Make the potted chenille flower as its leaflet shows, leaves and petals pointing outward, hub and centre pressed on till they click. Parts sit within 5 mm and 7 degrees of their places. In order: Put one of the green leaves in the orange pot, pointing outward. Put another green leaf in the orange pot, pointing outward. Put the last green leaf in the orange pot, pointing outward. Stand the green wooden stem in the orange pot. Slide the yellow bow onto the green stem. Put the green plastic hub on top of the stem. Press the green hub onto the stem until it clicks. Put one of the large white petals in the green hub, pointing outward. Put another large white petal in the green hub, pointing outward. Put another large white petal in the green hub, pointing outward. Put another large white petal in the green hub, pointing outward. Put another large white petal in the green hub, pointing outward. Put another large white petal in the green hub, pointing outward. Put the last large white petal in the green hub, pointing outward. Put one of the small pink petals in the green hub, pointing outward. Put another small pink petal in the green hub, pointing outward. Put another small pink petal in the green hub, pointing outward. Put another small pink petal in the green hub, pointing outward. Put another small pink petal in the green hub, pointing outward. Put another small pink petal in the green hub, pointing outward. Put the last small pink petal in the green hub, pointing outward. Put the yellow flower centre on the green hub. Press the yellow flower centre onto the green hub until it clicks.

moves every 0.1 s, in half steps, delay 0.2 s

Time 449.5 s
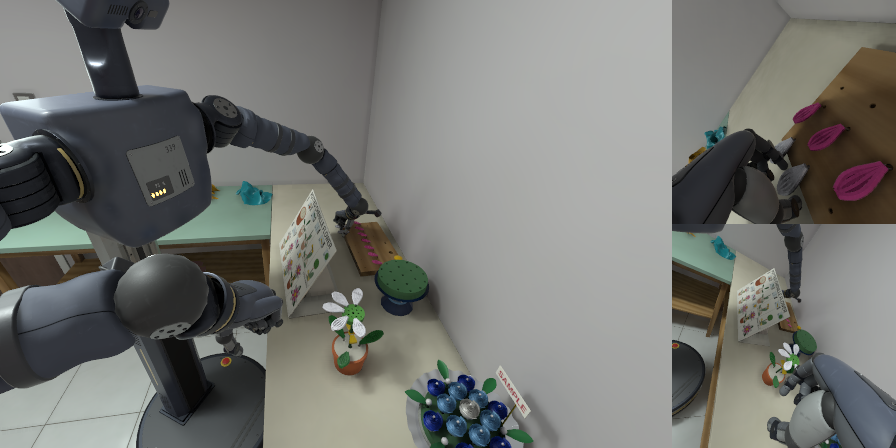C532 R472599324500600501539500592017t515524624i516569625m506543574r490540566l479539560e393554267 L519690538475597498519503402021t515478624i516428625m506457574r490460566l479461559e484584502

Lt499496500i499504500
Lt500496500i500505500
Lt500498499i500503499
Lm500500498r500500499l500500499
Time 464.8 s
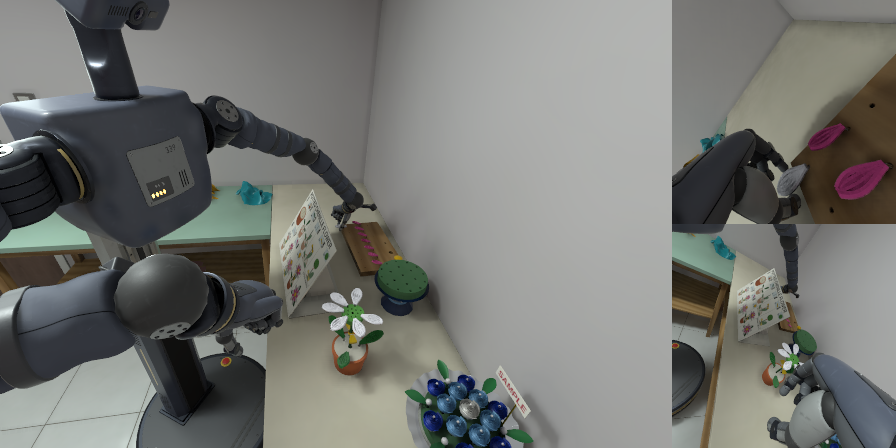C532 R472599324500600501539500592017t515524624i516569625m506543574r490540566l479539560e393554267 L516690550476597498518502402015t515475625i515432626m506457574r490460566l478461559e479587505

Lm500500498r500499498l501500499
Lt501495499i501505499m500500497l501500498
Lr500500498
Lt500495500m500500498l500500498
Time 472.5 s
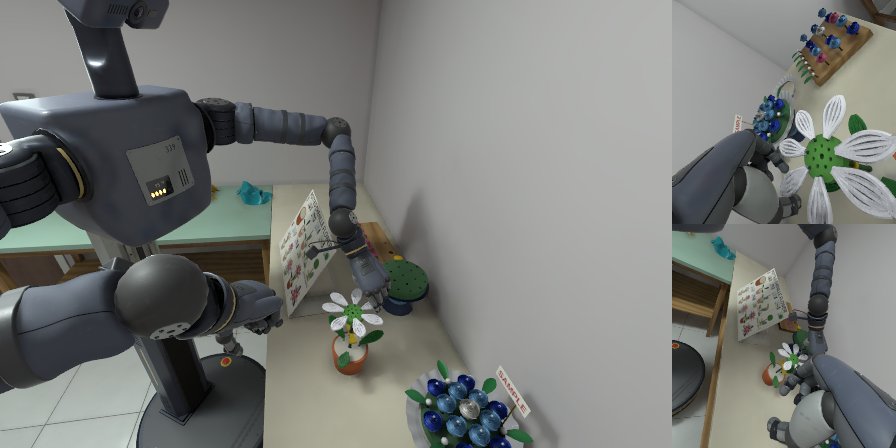C532 R472599324500600501539500592017t515524624i516569625m506543574r490540566l479539560e393554267 L532643385532594509465503594018t515478625i516432626m507457571r491460563l479461557e504561475

Lm500500502
L498494500
L494480499i500501500
L494470501
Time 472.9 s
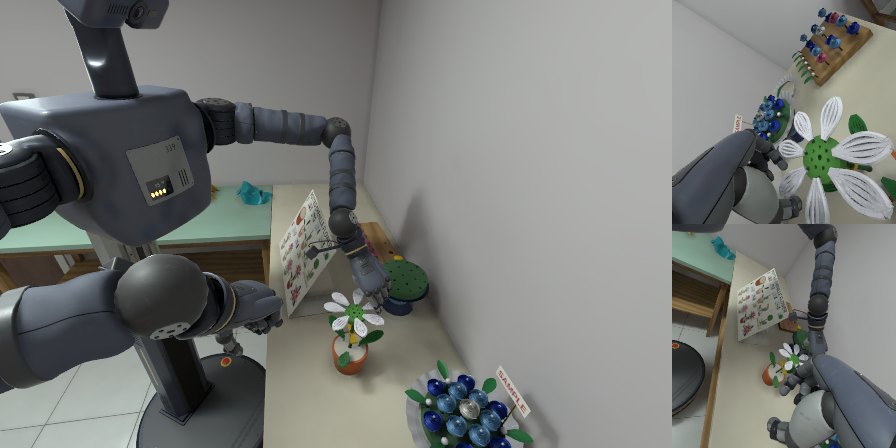C532 R472599324500600501539500592017t515524624i516569625m506543574r490540566l479539560e393554267 L532643385532594509465503593021t515479625i515428626m507457573r491460565l478461559e504561475

L494470505500496502500
L499478512500482502500e500488504
L505488526498464504500e499496506
L506494538497452506500
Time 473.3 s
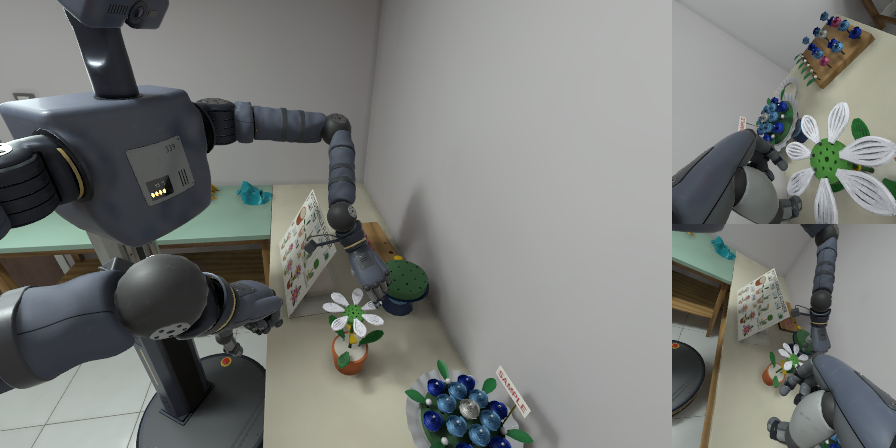C532 R472599324500600501539500592017t515524624i516569625m506543574r490540566l479539560e393554267 L531639385532594509464503593021t515479625i515428626m507457574r491460566l478461559e504558476

L509496545497444506500
L509498547496440504500
L509496547496438504500
L507500548497436506500e500508498
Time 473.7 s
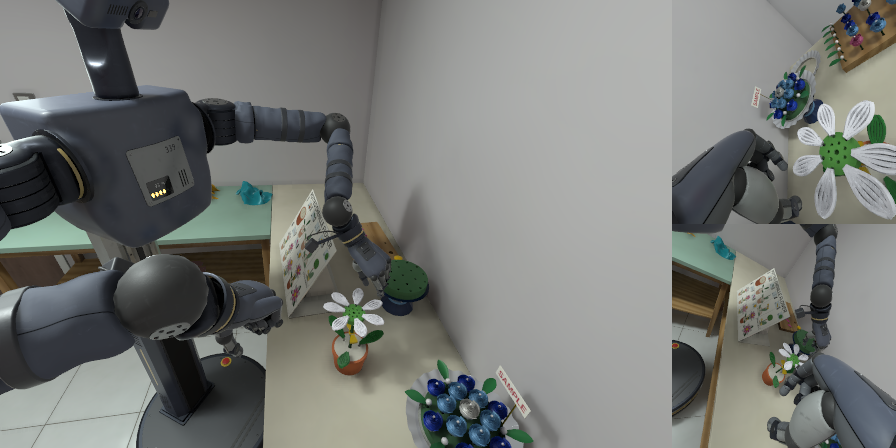C532 R472599324500600501539499592017t515524624i516569625m506543574r490540566l479539560e393554267 L532636393523596517435503576021t515479625i515428626m507457574r491460566l478461559e504560479

L507502548497438506500e500506498
L507504552496438504500e498510502
L508508561498438502500e497510506
L511510569498438500500e493510515
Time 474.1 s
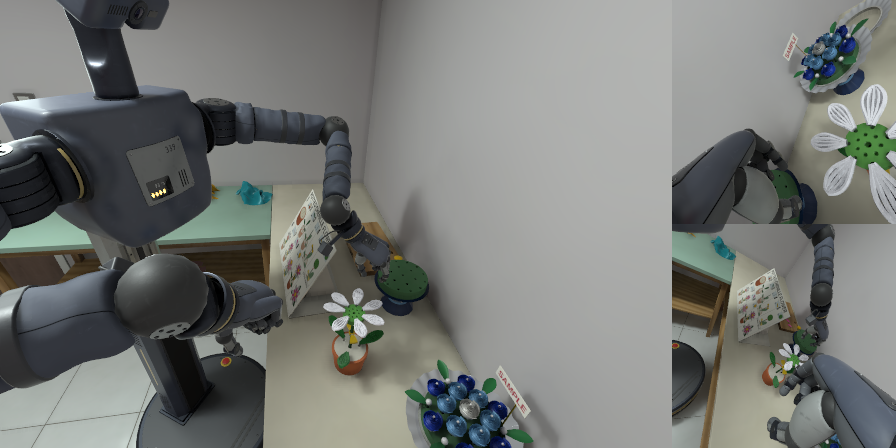C532 R471599324500600501539500592017t515524624i516569625m506543574r490540566l479539560e393554267 L533636403510597521407501537021t515479625i515428626m507457574r491460566l478461559e503562479

L512514575498440498500e492510517
L511522583500442496500
L513524587502444496500
L513528589502444498500
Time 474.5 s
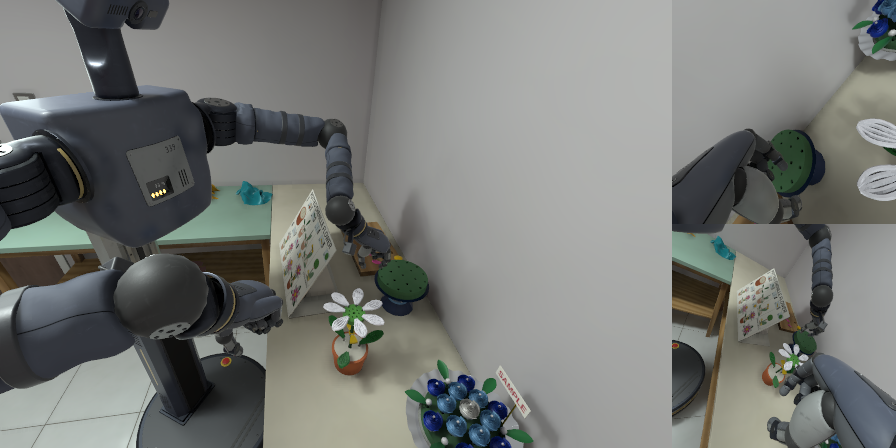C532 R472599324500600501539499592017t515524624i516569625m506543574r490540566l479539560e393554267 L535638418499598521400501491021t515479625i515428626m507457574r491460566l478461559e502564482

L513528589500444498500
L513530589497444494500e485508528
L513530585495444492500
L512530581493442493500
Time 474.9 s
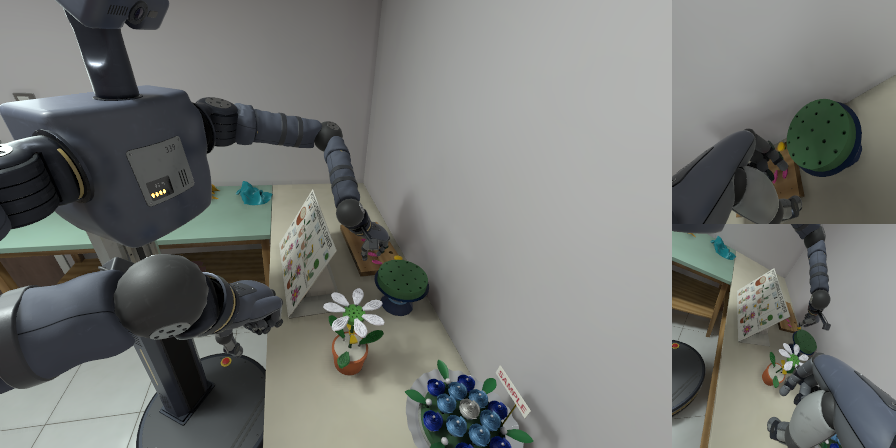C532 R472599324500600501539499592017t515524624i516569625m506543574r490540566l479539560e393554267 L538644438493598519413503450021t515479625i515428626m507457574r491460566l478461559e498568488

L512530577493442491500
L512530573491442489500
L511532569491442487500
L513534567494442484500e493510507
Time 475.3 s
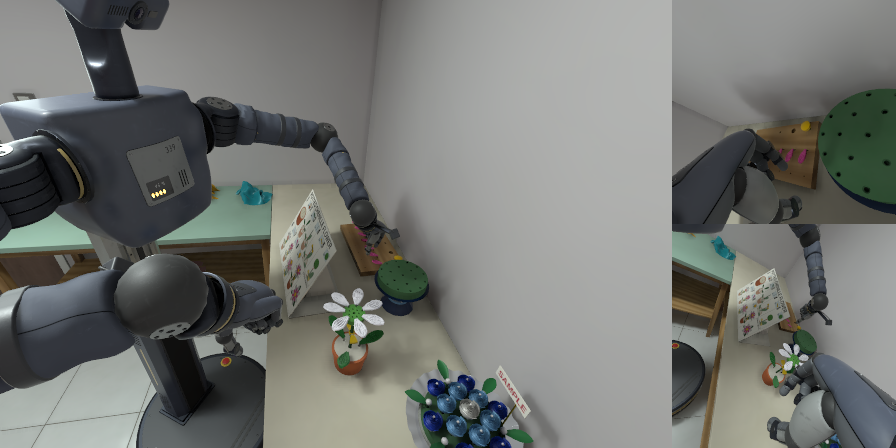C532 R471599324500600501539499592017t515524624i516569625m506543574r490540566l479539560e393554267 L540651455492599511443504418021t515479625i515428626m507457574r491460566l478461559e495570494

L515536563496442484500
L518542560501440486500
L524548556503440490500
L523554544503452494500
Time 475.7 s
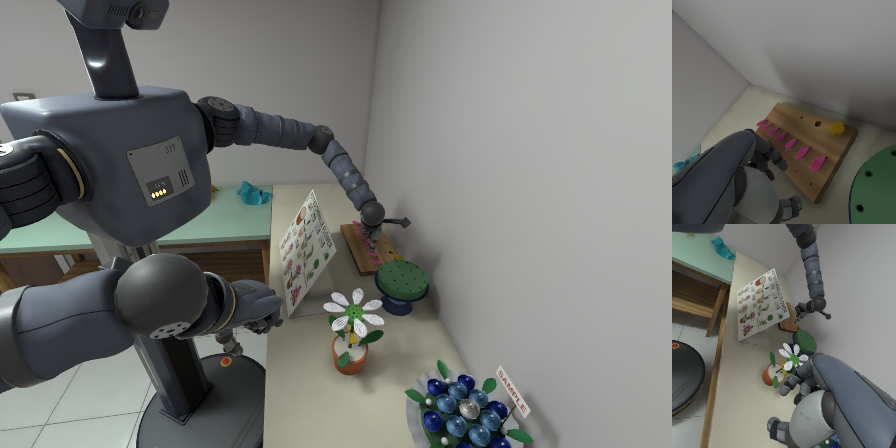C532 R471599324500600501539500592017t515524624i516569625m506543574r490540566l479539560e393554267 L543657468499600504479504402021t515479625i515428626m507457574r491460566l478461559e493573496

L517556526504472496500
L509544513504486498500
L502520504
hold
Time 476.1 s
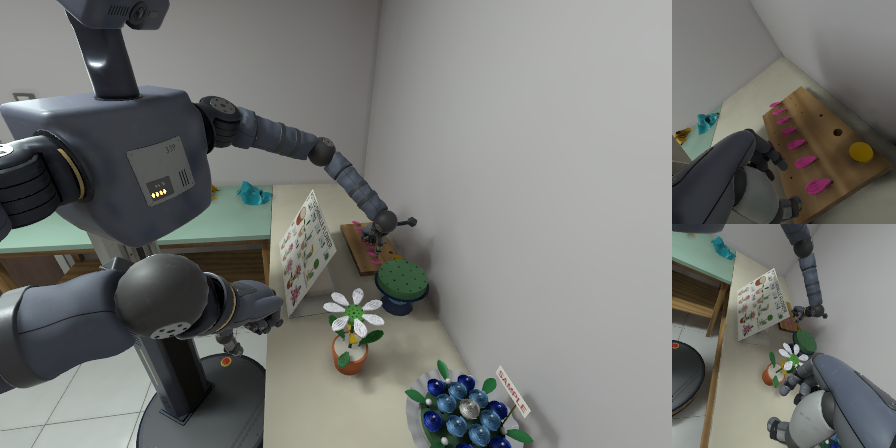C532 R472599324500600500539500592017t515524624i516569625m506543574r490540566l479539560e393554267 L548670480504600506520506402021t515479625i515428626m507457574r491460566l478461559e494582488

hold
hold
L502522502500502502500t500495499i500504499
L504544504500504504500m500499498r500500499l501500499
